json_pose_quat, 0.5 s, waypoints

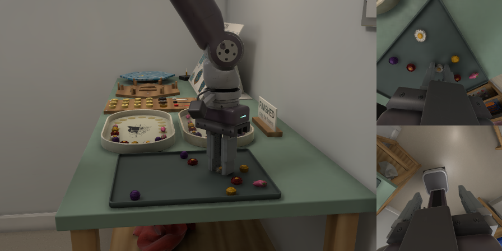R 333 -106 234, 0 0 -100, 0 -100 0, 94. L 455 448 19, 0 0 -100, 95 -30 0, 23. Base. Camera 708 -193 304, -43 86 -28, 89 45 -1
{"right": {"position": [0.333, -0.106, 0.234], "rotation": [0.001, 1.000, 0.000, -0.001], "gripper": 0.094}, "left": {"position": [0.455, 0.448, 0.019], "rotation": [0.000, 0.806, 0.592, 0.003], "gripper": 0.023}, "base": [0.000, 0.000, 0.000]}

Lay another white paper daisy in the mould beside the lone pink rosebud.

{"left": {"position": [0.454, 0.448, 0.031], "rotation": [0.002, 0.809, 0.588, 0.002], "gripper": 0.019}, "base": [0.000, 0.000, -0.001]}
